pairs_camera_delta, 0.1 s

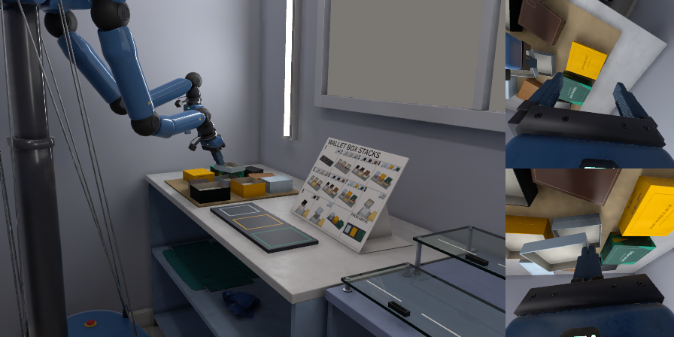R -137 -25 1988, 30 81 50, -72 -15 68, 1. L -257 -158 2072, -1 98 21, -65 -17 74, 94. Base. Camera 513, 1 -98 -21

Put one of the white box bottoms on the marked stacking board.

R: position x=+2 y=+8 z=-49 rotation rx=+0.1 ry=-8.3 rz=-1.8 grip=-1 | L: position x=+0 y=+0 z=-1 rotation rx=+0.1 ry=+0.0 rz=+0.0 | base forward=+0 left=+0 turn_left=+0.0
